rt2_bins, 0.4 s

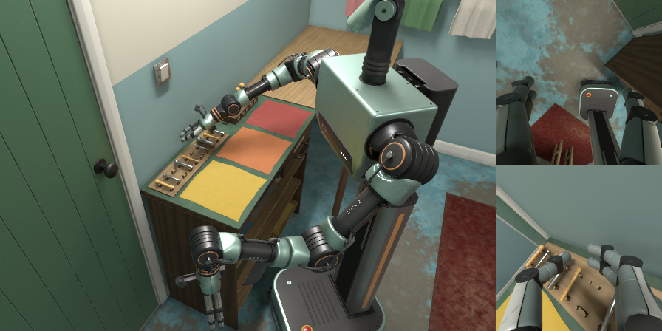R 530 -501 903, 87 10 -49, -8 -94 -33, 24, tips 0 -21 146, 12 20 147, -12 20 146. L 545 237 894, 0 0 -100, 0 -100 0, 126, tips 0 75 145, 12 -74 147, -12 -74 147. Base. Camera 581 764 1828, -19 -73 -66, -97 24 1

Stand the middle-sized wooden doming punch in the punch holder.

0 135 137 128 131 136 130 205 128 128 128 128 128 128 128 128 128 128 128 128 128 128 128 0 128 128 128 128 128 128 128 128 128 128 128 128
